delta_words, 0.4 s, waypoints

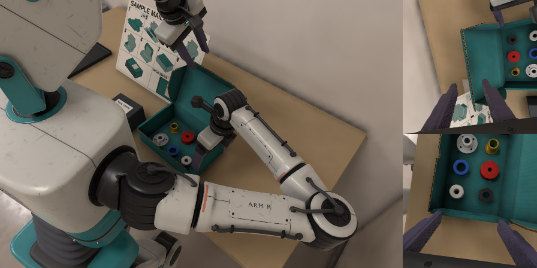R 23 705 483, -16 97 15, 68 0 73, 112. L -11 479 660, 27 91 30, -63 41 -66, 50. Base. Camera 790, 0 78 62, 100 0 0

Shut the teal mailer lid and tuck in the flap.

R right 1 down 12 tipright 1 L right 39 up 2 away 38 tipaway 1 tipright 2 B500500500
